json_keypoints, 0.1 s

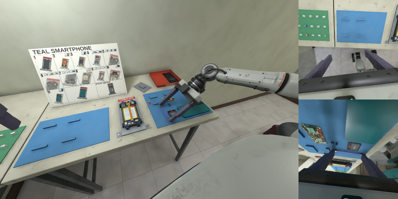R 401 -278 23, 13 70 -71, -98 18 0, 104. L 418 249 208, 0 0 -100, 0 -100 0, 128. Head -28 42. Camera 143 -40 408, 65 -35 -67, -48 -88 0
{"right": {"points": [385.6, -361.8, 107.7, 461.8, -289.5, 22.9, 340.2, -267.2, 22.7]}, "left": {"points": [418.3, 248.8, 327.9, 418.5, 174.8, 207.9, 418.3, 322.8, 207.9]}, "head": [-0.497, 0.733]}

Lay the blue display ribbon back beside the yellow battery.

{"right": {"points": [385.7, -361.8, 111.7, 460.3, -289.2, 26.9, 341.7, -267.5, 26.8]}, "left": {"points": [418.3, 248.7, 327.9, 418.5, 174.7, 207.9, 418.3, 322.7, 207.9]}}
